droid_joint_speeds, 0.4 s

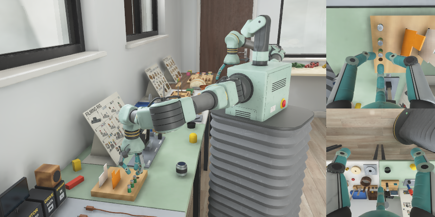R joints 114 71 -88 118 -123 138 88, 366 -369 318, 0 0 -100, 0 100 0, 142, tips 0 -82 147, 71 41 147, -71 41 147. L joints 74 95 -91 117 -123 89 57, 297 508 83, 0 0 -100, 50 86 0, 27, tips 0 22 147, 18 -10 147, -19 -11 146. Torso joints 432. Base. Camera -498 1171 670, 65 -70 -30, -73 -68 -2

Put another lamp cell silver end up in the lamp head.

[0.00, 0.00, 0.00, 0.00, 0.00, 0.00, 0.00, 0.00, 0.000, 0.000, 0.000, 0.000, 0.000, 0.000, 0.000, 0.000, 0.000, 0.00, -0.01, 0.00, 0.00, 0.00, 0.01, 0.01, 0.81, 0.000, 0.000, 0.000, 0.000, 0.000, 0.000, 0.000, 0.000, 0.000, 0.000, 0.000, 0.000, 0.000]
